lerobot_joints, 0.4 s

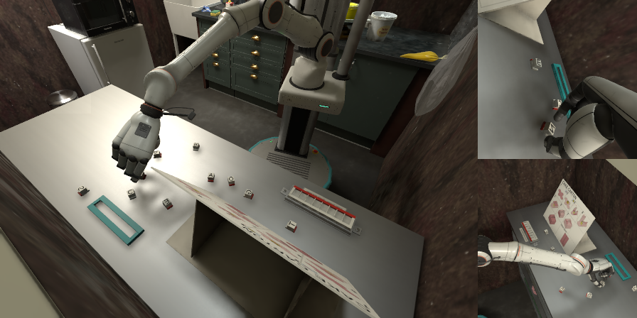R joints 33 56 59 30 30 -93, 816 -429 32, 16 -39 -90, 96 28 5, 17, tips 21 40 177, 22 96 178, 9 62 106, -14 57 94, -31 56 85. Torso joints 512. Base. Camera 1152 39 585, -65 -24 -72, -34 94 1
{"j1.pos": 33.0, "j2.pos": 55.6, "j3.pos": 59.3, "j4.pos": 30.1, "j5.pos": 29.6, "j6.pos": -93.4, "grip.pos": 13, "thumb_x.pos": 21.4, "thumb_y.pos": 40.3, "thumb_z.pos": 176.5, "index_x.pos": 21.7, "index_y.pos": 95.9, "index_z.pos": 177.8, "middle_x.pos": 8.9, "middle_y.pos": 61.5, "middle_z.pos": 105.6, "ring_x.pos": -13.8, "ring_y.pos": 57.0, "ring_z.pos": 94.0, "little_x.pos": -30.6, "little_y.pos": 55.5, "little_z.pos": 84.8, "t1.pos": 511.8, "forward.pos": 0.0, "left.pos": 0.0, "turn_left.pos": 0.0}

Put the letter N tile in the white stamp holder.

{"j1.pos": 33.0, "j2.pos": 55.9, "j3.pos": 59.7, "j4.pos": 31.0, "j5.pos": 29.0, "j6.pos": -94.1, "grip.pos": 7, "thumb_x.pos": 21.5, "thumb_y.pos": 45.6, "thumb_z.pos": 176.5, "index_x.pos": 21.4, "index_y.pos": 90.0, "index_z.pos": 177.9, "middle_x.pos": 8.8, "middle_y.pos": 61.6, "middle_z.pos": 105.8, "ring_x.pos": -13.9, "ring_y.pos": 57.3, "ring_z.pos": 93.4, "little_x.pos": -30.4, "little_y.pos": 55.5, "little_z.pos": 84.8, "t1.pos": 511.8, "forward.pos": 0.0, "left.pos": 0.0, "turn_left.pos": 0.0}
